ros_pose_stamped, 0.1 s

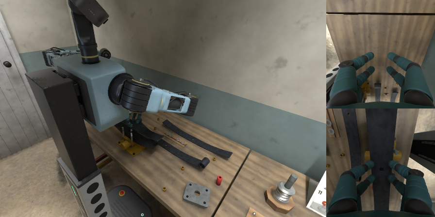R 221 6 173, 0 0 -100, -100 -1 0, 30, tips 19 -21 131, 19 25 131, -19 25 131, -19 -21 131. L 363 430 235, 0 0 -100, 100 1 0, 28, tips 18 22 131, 19 -22 131, -19 -22 131, -19 22 131. Base. Camera -245 -627 740, 64 56 -52, 66 -75 2
right_pose: {position: {x: 0.2208, y: 0.0059, z: 0.1731}, orientation: {x: -0.710, y: 0.705, z: -0.002, w: 0.001}}
right_gripper: {position: 0.0301}
right_thumb: {thumb_x: 0.0186, thumb_y: -0.0212, thumb_z: 0.1309}
right_index: {index_x: 0.0186, index_y: 0.0251, index_z: 0.1312}
right_middle: {middle_x: -0.0186, middle_y: 0.0251, middle_z: 0.1312}
right_ring: {ring_x: -0.0186, ring_y: -0.0212, ring_z: 0.1312}
left_pose: {position: {x: 0.3632, y: 0.4298, z: 0.2352}, orientation: {x: -0.705, y: -0.710, z: 0.000, w: 0.000}}
left_gripper: {position: 0.0280}
left_thumb: {thumb_x: 0.0184, thumb_y: 0.0222, thumb_z: 0.1311}
left_index: {index_x: 0.0186, index_y: -0.0220, index_z: 0.1310}
left_middle: {middle_x: -0.0186, middle_y: -0.0216, middle_z: 0.1308}
left_ring: {ring_x: -0.0186, ring_y: 0.0218, ring_z: 0.1313}
base: {forward: 0.0000, left: 0.0000, turn_left: 0.000}

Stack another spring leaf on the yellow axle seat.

right_pose: {position: {x: 0.2111, y: 0.0083, z: 0.1728}, orientation: {x: -0.710, y: 0.704, z: 0.000, w: -0.001}}
right_gripper: {position: 0.0156}
right_thumb: {thumb_x: 0.0186, thumb_y: 0.0075, thumb_z: 0.1161}
right_index: {index_x: 0.0186, index_y: -0.0180, index_z: 0.1072}
right_middle: {middle_x: -0.0186, middle_y: -0.0180, middle_z: 0.1071}
right_ring: {ring_x: -0.0186, ring_y: 0.0196, ring_z: 0.1063}
left_pose: {position: {x: 0.3629, y: 0.4296, z: 0.2355}, orientation: {x: -0.705, y: -0.709, z: 0.000, w: 0.000}}
left_gripper: {position: 0.0283}
left_thumb: {thumb_x: 0.0184, thumb_y: 0.0224, thumb_z: 0.1312}
left_index: {index_x: 0.0186, index_y: -0.0223, index_z: 0.1311}
left_middle: {middle_x: -0.0186, middle_y: -0.0219, middle_z: 0.1309}
left_ring: {ring_x: -0.0186, ring_y: 0.0225, ring_z: 0.1311}
base: {forward: -0.0002, left: 0.0000, turn_left: 0.000}
